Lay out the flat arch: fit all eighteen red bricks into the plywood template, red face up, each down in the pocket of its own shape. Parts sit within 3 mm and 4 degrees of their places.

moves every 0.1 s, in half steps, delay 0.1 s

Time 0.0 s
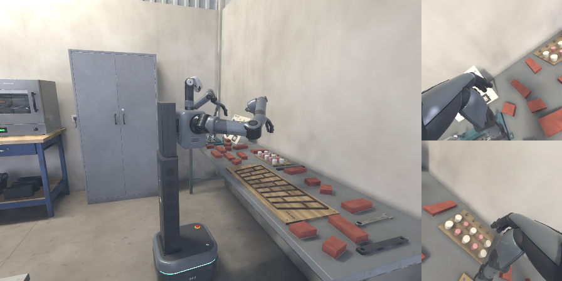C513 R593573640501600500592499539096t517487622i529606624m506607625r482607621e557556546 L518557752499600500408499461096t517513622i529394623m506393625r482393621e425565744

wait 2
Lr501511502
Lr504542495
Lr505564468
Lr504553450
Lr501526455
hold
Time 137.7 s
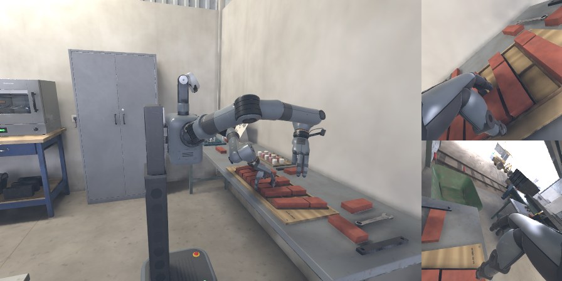C513 R596583466499600500461499408083t517497624i528596625m506597625r487540567e533520447 L571628519500600501405501470074t517499624i528408625m506408625r486457556e525565599

L502444506t500498500i500502500m500503500r500503510
L513432525500504500500i500501500m500501500
L526438552501508502500t500491500i500504500m500505499r500502507
L541456577500508500500t501483500i499508500m500508499r500499499
L550476591500510500500t500499500i500501500m500501500r500500501
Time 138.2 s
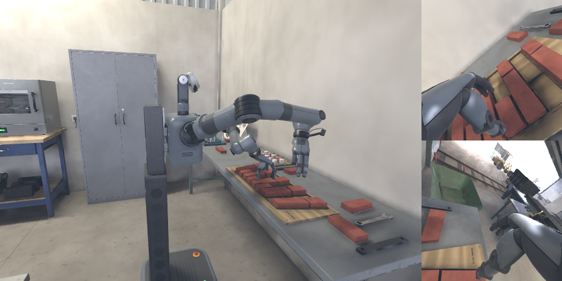C513 R596584466499600500461499408083t517497624i528596625m506597625r487540567e533520447 L574615524500600501404501473069t517496624i528410625m506410625r487460565e526558606

L551490595498512501500t500505500i500499500r500500502e482484578
L547496589500510500500
L537498570500508500500
L527500548500506500500
L515500525
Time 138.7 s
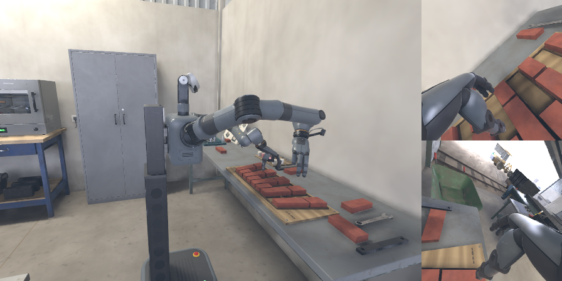C513 R596583467499600500462499408083t517497624i528596625m506597625r487540567e533520447 L587612548500600500402500482067t517495624i527411625m506411625r487460566e521555625

R499500498
hold
hold
hold
hold
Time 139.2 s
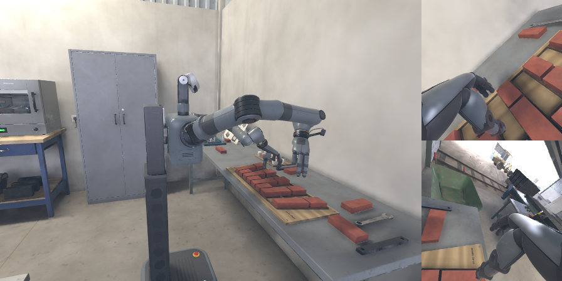C513 R596583466499600500461499408083t517497624i528596625m506597625r487540567e533520447 L589612551500600501401500483067t517495624i527411625m506411625r487460567e520555627

R501500502 L499500503 B501500503
B503500513
B505500528
R502500506 B508500543
L502502506 B511501555
R503498508 B513501564
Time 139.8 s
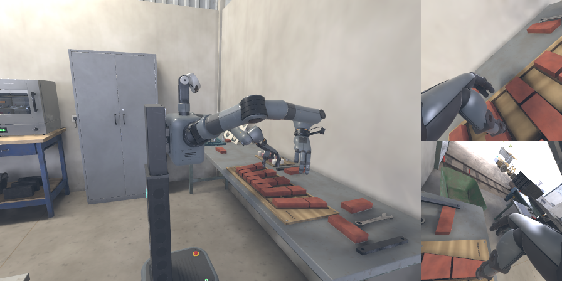C513 R603584478500600500468500405083t517497624i528596625m506597625r487540567e541520454 L589612561500600501403500476067t517495624i527411625m506411625r487460567e515555633

L499500504 B514501568
B514501570
L498498501 B514501570
B513501567
R498500501 B512501561
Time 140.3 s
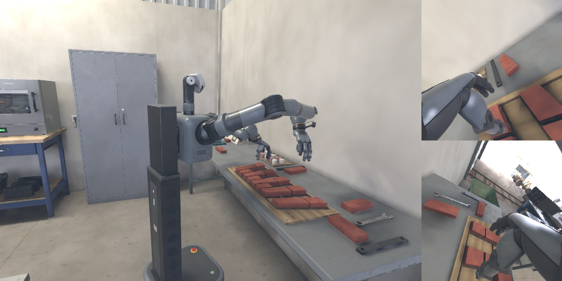C513 R621583524499600499494499400083t517497624i528596625m506597625r487540567e567520485 L585612601500600501413500451067t517495624i527411625m506411625r487460567e495555651

B511501552
B509501541
R499498496 L501500496 B505500527
R500498494 B502500513
R499498490 L500498494
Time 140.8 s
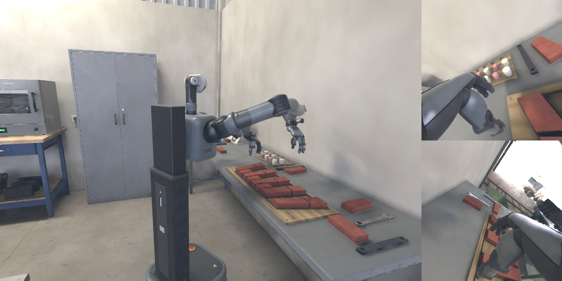C513 R626583558500600499512499401083t517497624i528596625m506597625r487540567e580520509 L577612627500600500423500436067t517495624i527411625m506411625r487460567e479555659

hold
hold
hold
L488500521500502500500 B500500500
L476500540500504500500
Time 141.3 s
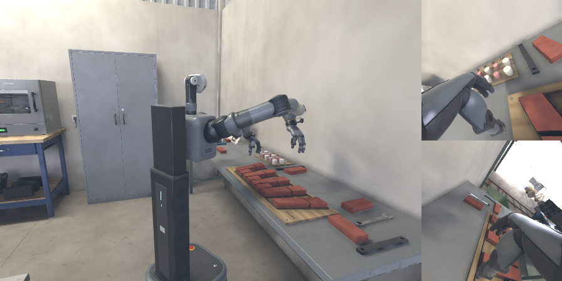C513 R626583557500600499513499401083t517497624i528596625m506597625r487540567e580520509 L577612627500600501423500436067t517495624i527411625m506411625r487460567e479555659

L462500562500508500500
L451500580500510500500e427490540
L444498595500510500500e408488540
L438500604498512501500e402488535
L436500604498512501500e402486527
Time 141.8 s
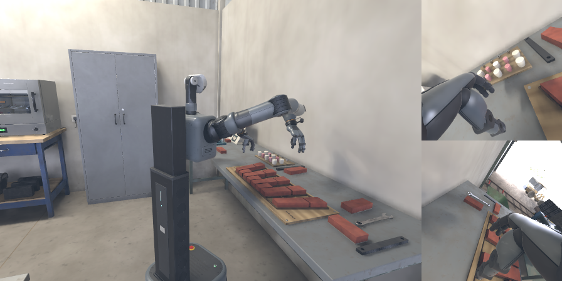C513 R625583557500600499513499401083t517497624i528596625m506597625r487540567e580520509 L566612645500600501419501442067t517495624i527411625m506411625r487460567e462554668

L437500606500512500500e403484520
L437500606500514500500e409484512
L438500608500512500500e417482505
L438500608500512500500e430480499
L437500606500512500500e439482495
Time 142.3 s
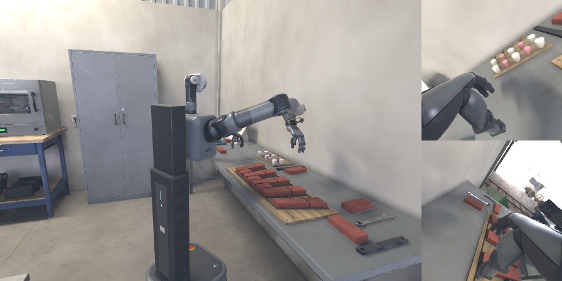C513 R625583558500600499512499401083t517497624i528596625m506597625r487540567e580519509 L549612674500600500412500452067t517495624i527411625m506411625r487460567e437550673

L439498605500512500500e445484493
L437498606500512500500e459480493
L438502604500512500500e468490494
L441504600500512500500e480496496
L446516590501512502500
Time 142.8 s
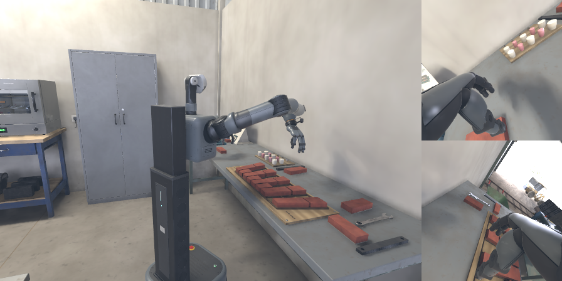C513 R625583557500600499513499401083t517497624i528596625m506597625r487540567e580520509 L532612703500600500407500463067t517495624i527411625m506411625r487460567e423545671

L455528579500510500500
L468542555500506500500
L483546531
L493530511
hold
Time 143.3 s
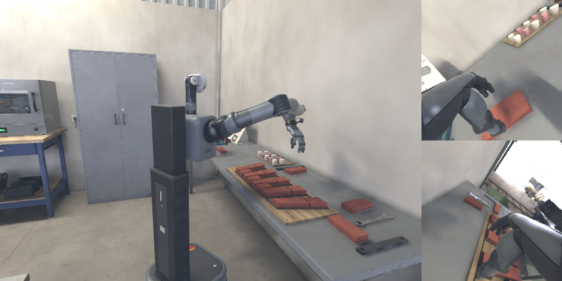C513 R625583558500600499513499401083t517497624i528596625m506597625r487540567e580520509 L521621721500600499405500470067t517495624i527411625m506411625r487460567e423549672

L500500500
hold
L499502498t500499500i500502500m500502500
R500500500 L494514496t500498500i500501500
L489528493502500499500t500492500i500504500m500505500r500500498
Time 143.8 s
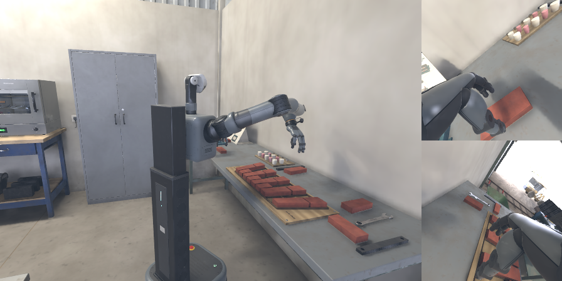C513 R625583558500600499513499401083t517497624i528596625m506597625r487540567e580520509 L521622722500600500405500470067t517495624i527412625m506411625r487460567e423550672

L492534494t500497500m500503500r500500501
L497528497t500501500i500501500m500501500r500500501
L500516500t500494500i500504500m500505500r500500499
Lt500499500i500501500m500501500r500499500
Lt500495500i500503500m500503500r500500499
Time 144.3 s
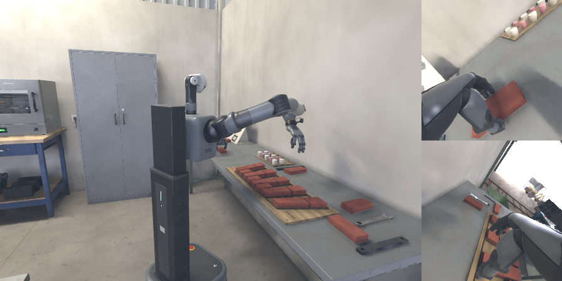C513 R625583558500600499513499401083t517497624i528596625m506597625r487540567e580520509 L519629721500600500405500470060t517492624i527415625m506416625r487460567e422552671

Lt500502500i500499500m500499500r500500501
Lm500499500
Lm500498500
Lt500497500i500505500m500501500
L500502500t500491500i499508500m500501500
Lt500499500i500501500
Lt500495499i500502499m500504499r500500498
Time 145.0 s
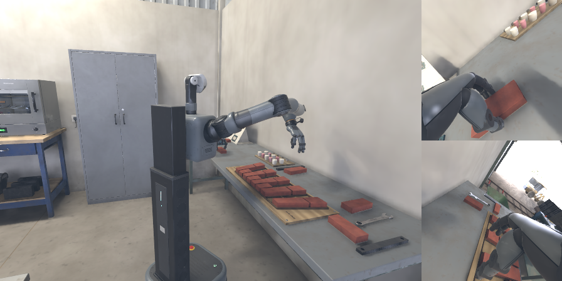C513 R625583557500600499513499401083t517497624i528596625m506597625r487540567e580520509 L519629721500600501405501470053t517487624i527418625m506416625r487460567e422552672

Lt501489498i500505499m500507498r500500497
Lt501484497i499508499m500509498
Lm500508499r500500497
L499482498t501482497i499511499m500511498r500500497
L499454498e493476498
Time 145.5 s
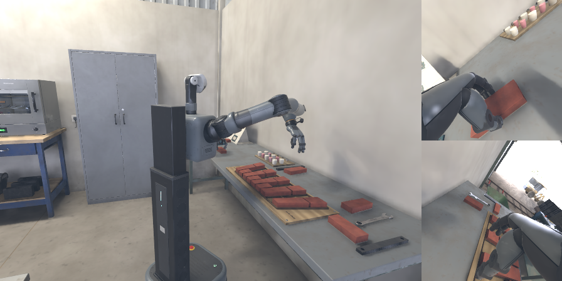C513 R625583557500600499513499401083t517497624i528596625m506597625r487540567e580520509 L519629720500600500405500470050t517485623i527419624m506418624r487459563e422552672

L508428487500504500500m500511498r500500497e490468497
L517418463500512500500e490464495
L529432431500520500500
L540456408500526500500r500499497
L550478392500532500500
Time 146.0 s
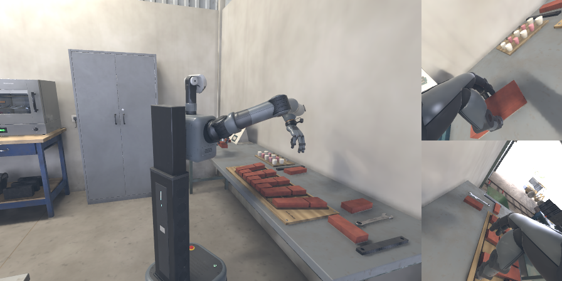C513 R625583558500600499513499401083t517497624i528596625m506597625r487540567e580520509 L524613710500600500402500480049t517485623i527420624m506419624r487459559e420545671

L550490388500534500500
L554496385500534500500
L553496383500534500500r500499499e541500507
L553496383498536501500e542502507
L551496383498536501500e551504506
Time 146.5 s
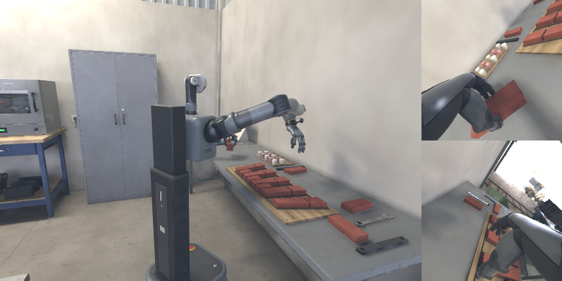C513 R625583558500600499513499401083t517497624i528596625m506597625r487540567e580520509 L538612679500600501401500512049t517485623i527420624m506419624r487458557e426546672

L551498383500534500500e554510505
L551498383500534500500e562510502
L552496385499534498500e571512499
L552496385499534498500e572508494
L552496385500534500500
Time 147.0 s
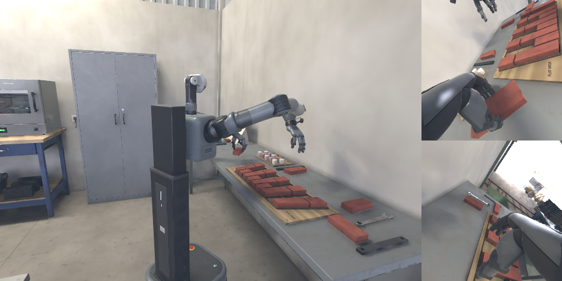C513 R626583558500600499513499401083t517497624i528596625m506597625r487540567e580520509 L552612648500600500410500543049t517485623i527420624m506419624r486458556e442548673

L550496386500534500500
L552494385499534498500
L551498383499536498500e592512471
L552498385500534500500e592510460
L550496388500534500500e591508452
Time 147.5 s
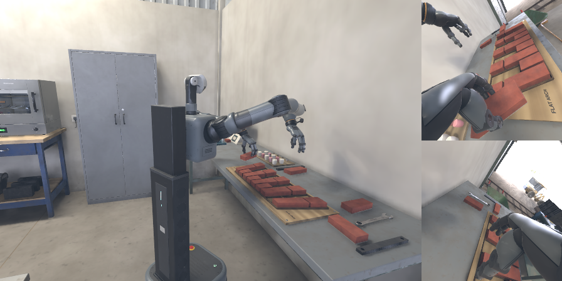C513 R626583558500600499513499401083t517497624i528596625m506597625r487540567e580520509 L567612617500600500429500570049t517485623i527420624m506419624r486458556e465552667

L549500388500534500500e590516442
L545500398499530498500e582514438
L538510413497524499500e567516441
L529520435499518498500e547518452
L516518461499512498500
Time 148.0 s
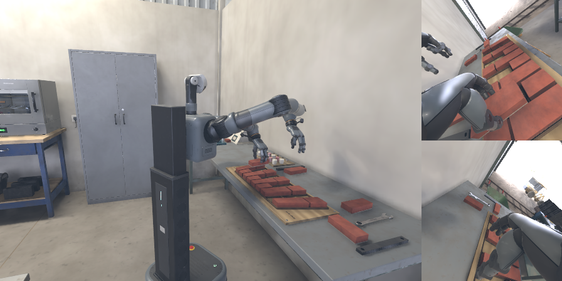C513 R626584557500600499513499401083t517497624i528596625m506597625r487540567e580520509 L579614589499600500451500587049t517485623i527420624m506419624r486458556e488555652

L506508485
hold
hold
hold
L497510503
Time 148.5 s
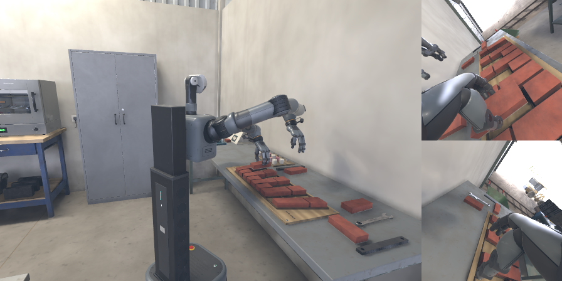C513 R625583558500600499513499401083t517497624i528596625m506597625r487540567e580520509 L580616586500600500454500589049t517485623i527420624m506419624r486458556e492558647

L496524506
L496528506
L499526503t502486499i499507500m500507499
L499518498t501495500i500502500m500503500
L499508498t500501500i500499500m500499500
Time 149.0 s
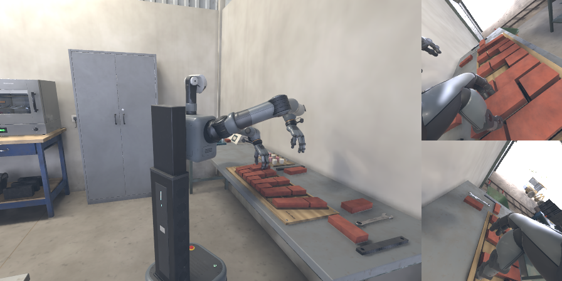C513 R626583558500600499513499401083t517497624i528596625m506597625r487540567e580520509 L580623587500600500454500589050t517486624i527420625m506419624r486458556e491561647

L499502498i500499500
L498500501t500501500i500498500m500498500
Lt500505500i500497500m500497500r500501504
Lr500502506
Lr500502508
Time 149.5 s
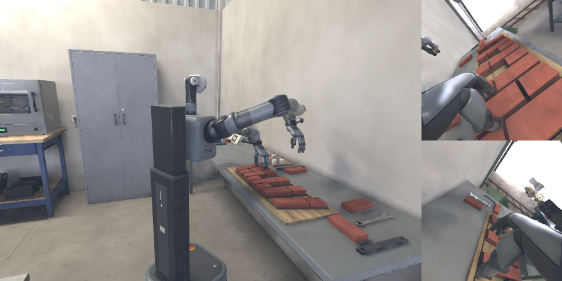C513 R625583557500600499513499401083t517497624i528596625m506597625r487540567e580520509 L580624587500600500454500589055t517489624i527417625m506417624r487458558e491562647

hold
L500488500t500505500i500495500m500495500r500500504
L500466500t500510500i501490500m500490500
L500450500t500514500i501486500m500486500r500500502e501470504
L498448501
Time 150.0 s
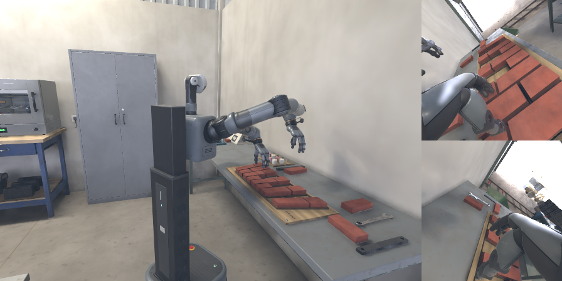C513 R626583557500600499513499401083t517497624i528596625m506597625r487540567e580520509 L580619587500600500454500589071t517497624i528410625m506409625r487460566e491560648

L497462499
L499482498
hold
hold
hold
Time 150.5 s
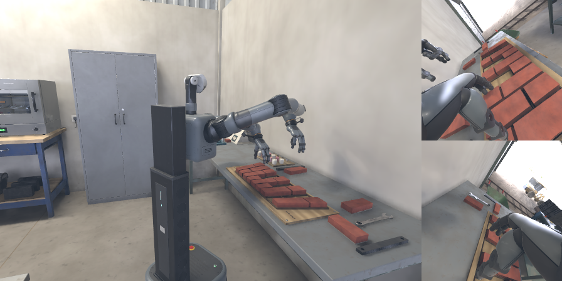C513 R626583557500600499513499401083t517497624i528596625m506597625r487540567e580520509 L580612587500600500454500589087t517505624i528402625m506401624r487460567e491556648

B500500502
B500500509
B500500519
B500500529
R498498505 L498500505 B500500538
R498498505 B500500547
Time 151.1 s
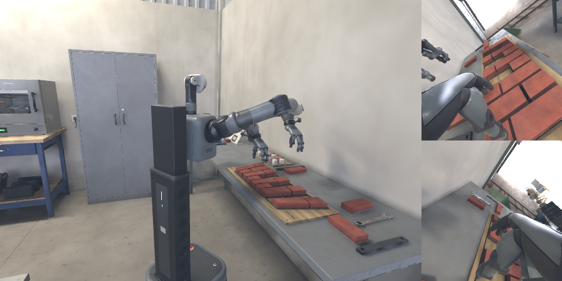C513 R625583565500600499517500401083t517497624i528596625m506597625r487540567e582520514 L578612592500600500450500587087t517505624i528402625m506401624r487460567e486556650

B500500554
R499500503 B500500560
L498498501 B500500566
B500500572
B500500576
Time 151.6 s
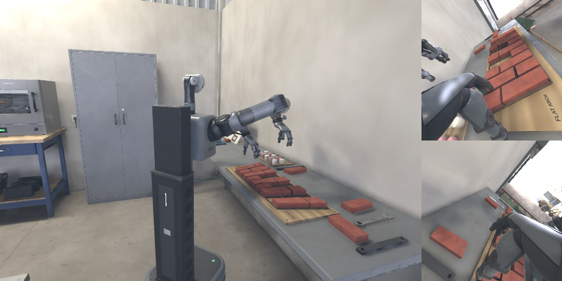C513 R617583599500600499537499407083t517497624i528596625m506597625r487540567e586520541 L566612616500600500433500574087t517505624i528402625m506401624r487460567e464556653

L498500501 B500500580
R498498501 B500500582
B500500583
B500500582
B500500580
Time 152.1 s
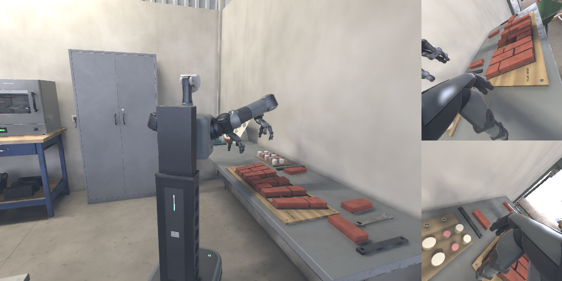C513 R595583643500600499563499422083t517497624i528596625m506597625r487540567e582520578 L541612644500600500414500551087t517505624i528402625m506401624r487460567e433556649

B500500577
B500500573
B500500567
R501500497 B500500562
B500500555
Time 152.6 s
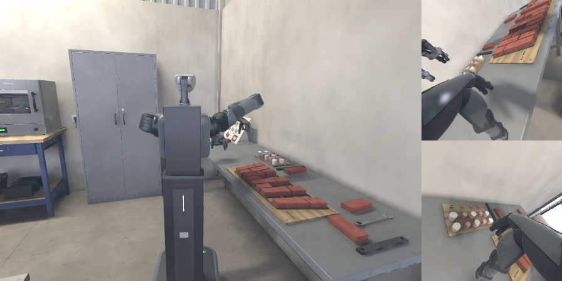C513 R562583677500600499582499443083t517497624i528596625m506597625r487540567e568520610 L510612662500600500403500525087t517505624i528402625m506401624r487460567e405556637

B500500548
B500500539
L502500499 B500500530
R504500499 B500500521
L504500499 B500500512
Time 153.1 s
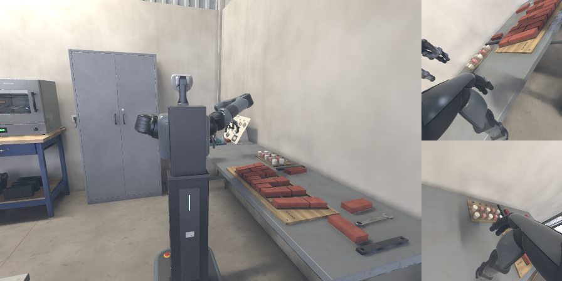C513 R539583692501600499591499458083t517497624i528596625m506597625r487540567e556520627 L490612669500600500400500508087t517505624i528402625m506401624r487460567e391556626

R503500497 L504498499 B502500503
B508500499
B518500499
B528500499
B537500499
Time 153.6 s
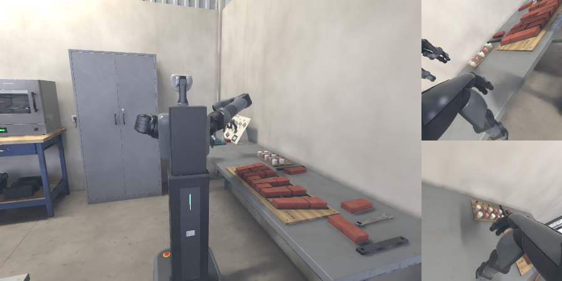C513 R536583695500600500591500460083t517497624i528596625m506597625r487540567e554520633 L487612672500600501400500506087t517505624i528402625m506401624r487460567e388556628

B546500500
B553500500
B558500499
L499502503 B561500499
B564500500
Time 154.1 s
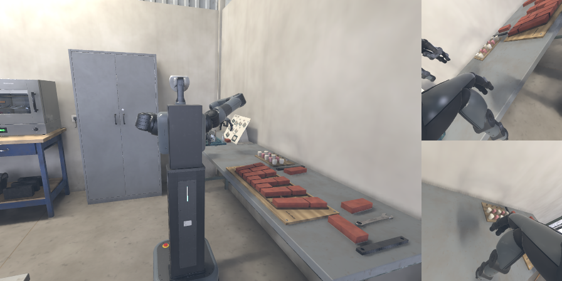C513 R529583721500600500591499460083t517497624i528596625m506597625r487540567e547520657 L480612697500600500400500507087t517505624i528402625m506401624r487460567e381556653

B564500500
B563500499
B560500499
B555500500
R501498497 B549500500
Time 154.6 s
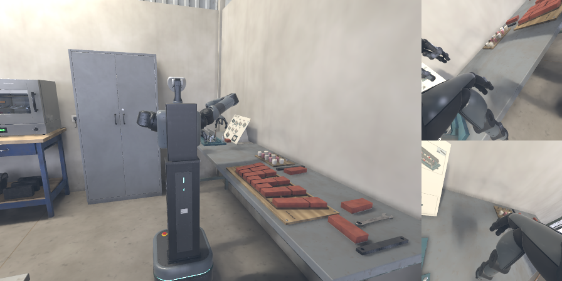C513 R519584754500600499591499459083t517497624i528596625m506597625r487540567e538520690 L471613730500600500400500507087t517505624i528402625m506401624r487460567e372556686

B542500500
B534500499
B524500500
B513500500
B505500499
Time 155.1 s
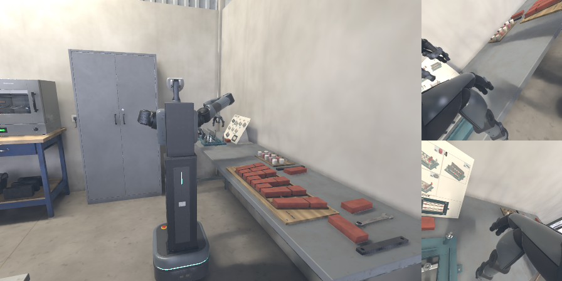C513 R514584775501600499591499459083t517497624i528596625m506597625r487540567e532520710 L465613751500600500400500507087t517505624i528402625m506401624r487460567e367556706

B500500495
B499500489
B499500481
B500500473
R503502501 L503500501 B500500467
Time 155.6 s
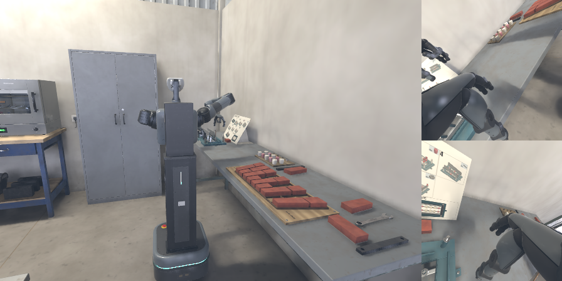C513 R518583772501600499590499457083t517497624i528596625m506597625r487540567e534520708 L468612750500600500400500510087t517505624i528402625m506401624r487460567e369556709

R504500499 B500500461
B500500456
R501498497 L501500497 B500500450
B500500444
R501500497 B500500439
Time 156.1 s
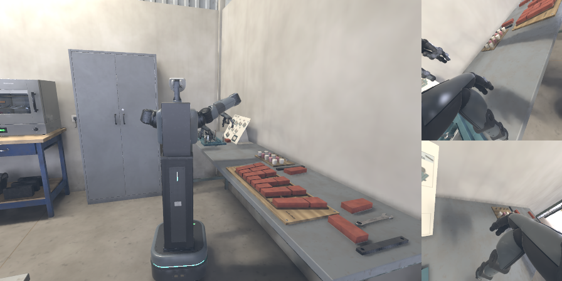C513 R539583759500600499582499443083t517497624i528596625m506597625r487540567e545520692 L487612744500600500403500525087t517505624i528402625m506401624r487460567e382556719

R501500497 B500500434
L501498497 B500500430
B500500427
B500500423
B500500420
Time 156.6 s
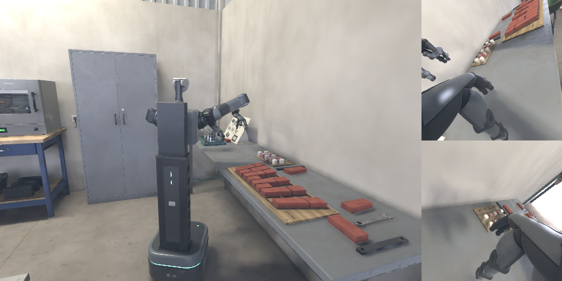C513 R568583729500600499566499425083t517497624i528596625m506597625r487540567e558520663 L514612728500600500412500548087t517505624i528402625m506401624r487460567e406556730

B500500417
B500500416
L499500498 B500500415
R499498498 B500500414
B500500414
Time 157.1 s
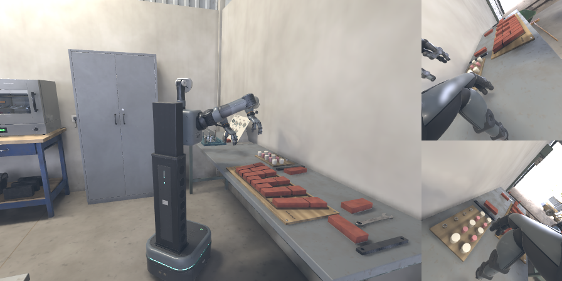C513 R593583685500600499540499408083t517497624i528596625m506597625r487540567e562520625 L541612700500600500431500572087t517505624i528402625m506401624r487460567e438556735

B500500414
B500500416
B500500418
B500500420
B500500423
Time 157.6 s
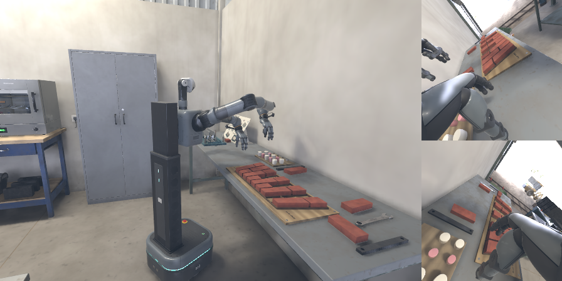C513 R603583633500600499509499400083t517497624i528596625m506597625r487540567e555520586 L558612664500600500457500590087t517505624i528402625m506401624r487460567e472556729

R498500501 B500500427
B500500430
B500500435
B500500440
B500500445
